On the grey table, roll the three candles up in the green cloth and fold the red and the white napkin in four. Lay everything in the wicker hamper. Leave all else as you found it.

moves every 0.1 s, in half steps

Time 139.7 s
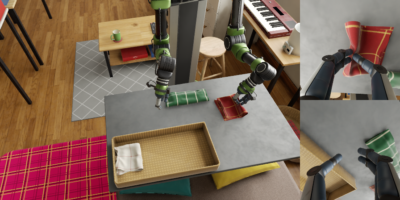C551 R502749446500600500541500591038t500472645i512527647m488527647e503732542 L614766459500600500401500483000t500515645i512498646m488497646e615728548

L489482501i500504498
Lt500495499
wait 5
L498500501
hold
hold
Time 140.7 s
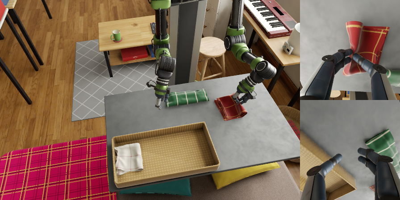C551 R502749446500600500541500591038t500472645i512527647m488527647e503732542 L614765459500600500401500483000t500515645i512498647m488497646e614728548

hold
L473476499498494499500
L448450494496486499500
L418420490492480498500
L406402486490476497500
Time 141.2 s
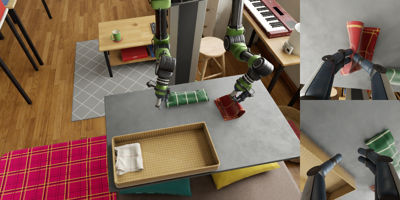C551 R503749446500600500541500591038t500472645i512527647m488527647e503732542 L609760458500600499402500479000t500515645i512498647m488497646e613728548

L414382487490474499500
L433370488490474499500
L474360491490476499500
L508360494492480500500
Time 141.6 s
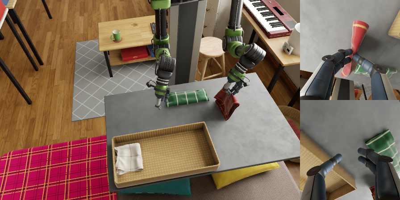C551 R502749446500600500541500591038t500472645i512527647m488527647e503732542 L596738455502600492407499463000t500515645i512498647m488497646e609726543

L532374497494486500500
L536398498
L527438501
L512470501
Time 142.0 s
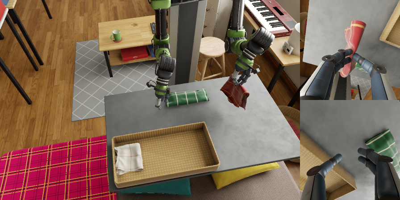C551 R502749446500600500541500591038t500472645i512527647m488527647e503732542 L601719454502599489409498458000t500515645i512498647m488497646e611722533

hold
hold
hold
hold
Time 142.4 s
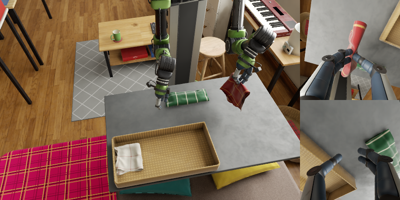C551 R502749446500600500541500591038t500472645i512527647m488527647e503732542 L601718454503599490409498458000t500515645i512498647m488497646e612722533

B499494498
B498483495
L495500503 B497469491
B496457488
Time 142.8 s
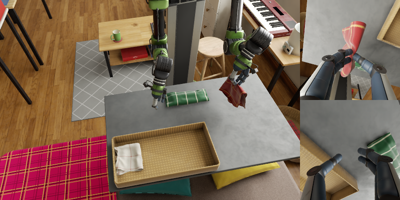C551 R496749445500600500542500591038t500472645i512527647m488527647e497732543 L595718452502599490409498459000t500515645i512498647m488497646e605722531

B495447484
B494441482
B493438481
B493439481
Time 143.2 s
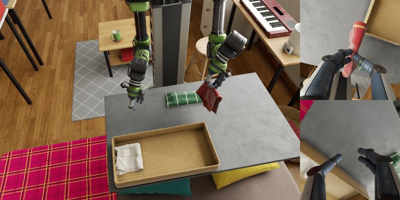C551 R469749445500600500546500589038t500472645i512527647m488527647e471732543 L568718447502599490407498463000t500515645i512498647m488497646e579723526

B494441482
B495446484
B496455486
B497466489
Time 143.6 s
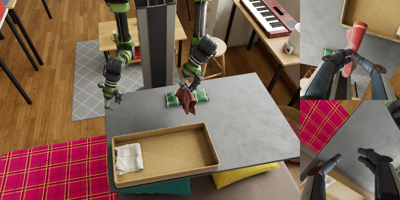C551 R435750446501600500551500586038t500472645i512527647m488527647e448732543 L535718443502599490405499468000t500515645i512498647m488497646e554723521

B498479494
hold
hold
hold
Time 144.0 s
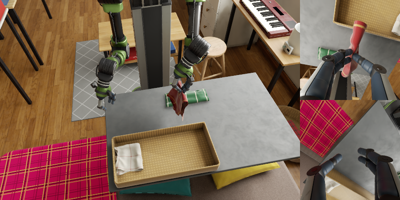C551 R429749446500600500551500586038t500472645i512527647m488527647e442732543 L529718442502599490405498469000t500515645i512498647m488497646e549723520

hold
hold
hold
hold
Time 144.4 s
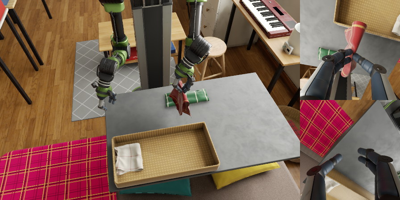C551 R430749446500600500551500586038t500472645i512527647m488527647e442732543 L529718442502599490405498469000t500515645i512498647m488497646e548723520

hold
hold
R502498502 L497500479
L489502452
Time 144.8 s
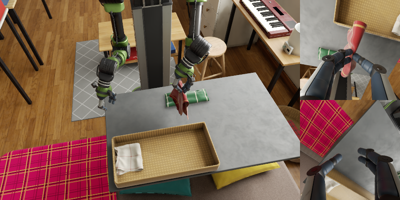C551 R430749446500600500551500586038t500472645i512527647m488527647e442732543 L529718442501599490405498469000t500515645i512498647m488497646e548722520

L483502416500502502500
L478502393497502506500
L476502379496506512500
L477500375493508517500
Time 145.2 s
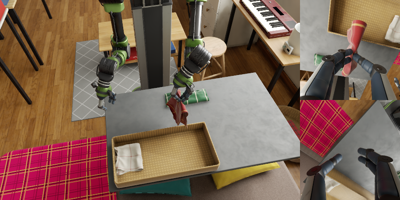C551 R430749446500600500551500586038t500472645i512527647m488527647e442732543 L526718425499599490405496470000t500515645i512498647m488497646e547716509

L477500375493510521500
L479502377492510523500
L480516382492510525500
R499502504 L485534390492512525500
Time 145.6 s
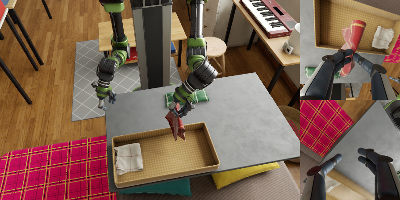C551 R430749446500600500551500586038t500472645i512527647m488527647e442732543 L522719404486598487404484476000t500515645i512498647m488497646e548707497

L494566418492512525500
L506588450490510525500
L513594480491508521500
L519586497491506517500
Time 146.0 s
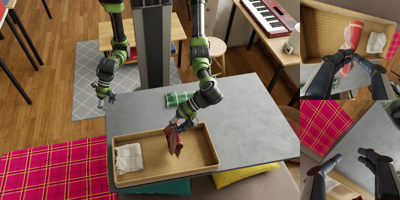C551 R430749446500600500551500586038t500472645i512527647m488527647e442732543 L521731392473595485406470483000t500515645i512498647m488497646e552703493

L529572507492506511500
L541562508
L553554508494500499500
L558550507495500493500
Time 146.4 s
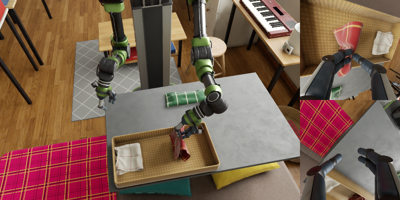C551 R430749446500600500551500586038t500472645i512527647m488527647e442732543 L527745393468593485407466486000t500515645i512498647m488497646e555706496

L560548507497498483500
L558544507498498471500
L560540507500498464500
L564534506500498460500
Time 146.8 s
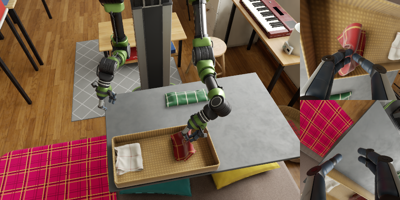C551 R430749446500600500551500586038t500472645i512527647m488527647e442732543 L537756395480597487404478484000t500515645i512498647m488497646e557707497

L566532504498498459500
L564528502498498459500
L553524500497498465500
L535520495497498469500
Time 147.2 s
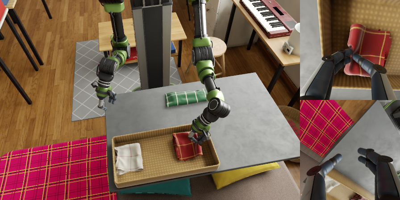C551 R430749446500600500551500586038t500472645i512527647m488527647e442732543 L548765397502599490401501483000t500515645i512498647m488497646e556707497

L516514490494498475500
L502506488493498481500
L494490485492500489500t500498499i500499499m500499499
Lt500503500i500489500m500490500
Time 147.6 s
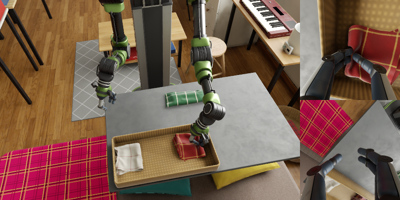C551 R430749446500600500551500586038t500472645i512527647m488527647e442732543 L550772398514599492402513482001t500515645i512498647m488497646e554707497

L498470486t500506500i500483500m500484500
Lt500507501i500484501m500485501
hold
L500466484i500495500
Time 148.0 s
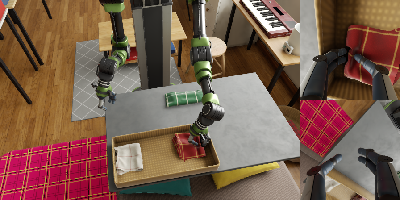C551 R430749446500600500551500586038t500472645i512527647m488527647e442732543 L550772398515599492402513483020t500520645i512483647m488483646e554706497

hold
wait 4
L501462480
L501460478
Lt500501500
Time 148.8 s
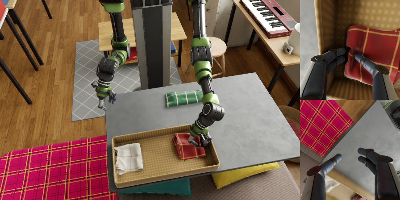C551 R430749446500600500551500586038t500472645i512527647m488527647e442732543 L550772397515599493402513483024t500521646i512480647m488480647e554706496

hold
hold
L500436488490500498500
L499408492
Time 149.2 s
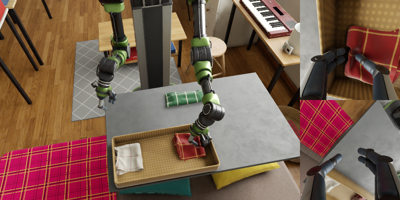C551 R430749446500600500551500586038t500472645i512527647m488527647e442732543 L550770397515599493402514483024t500522646i512480647m488480647e554706496

L499382492492500499500
L501384492490504498500t500504500i500496500m500496500
L509420481474528488500t500512500i500487500m500487500
L517464470455558475500t500520500i500479500m500479500
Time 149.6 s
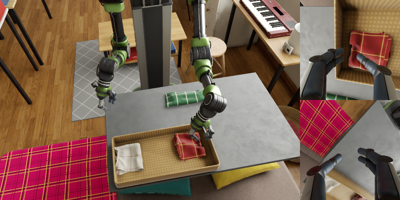C551 R430749446500600500551500586038t500472645i512527647m488527647e442732543 L551756396517597485402516489037t500528646i512474647m488474647e554707497

L515498466443582465500t500525500i500474500m500474500
R506502503t500496500i500504500m500504500 L511504469439592460500t500528500i500472500m500472500
R535506497500494500500t500487500i500513500m500513500 L497500477440594456500t500521500i500478500m500478500
R566512492500488500500t500479500i500521500m500520500 L488494488442596455500m500487499
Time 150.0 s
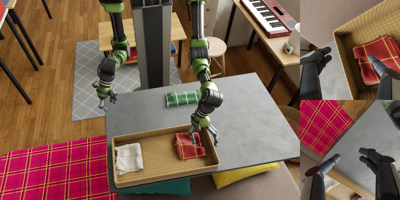C551 R432749445500600500550500586051t500465645i512533647m488534647e442732543 L552755390519580444413541529096t500557646i512444647m488444647e553714506

R593516488500484498500t500474500i500526500m500526500 L476490498445596453500
R603516490502484498500t500478500i500522500m500522500 L468488509449596452500
R606514494502484498500m500514499 L460486524451596448500
R608514498500482498500t500494500 L452486537454598446500
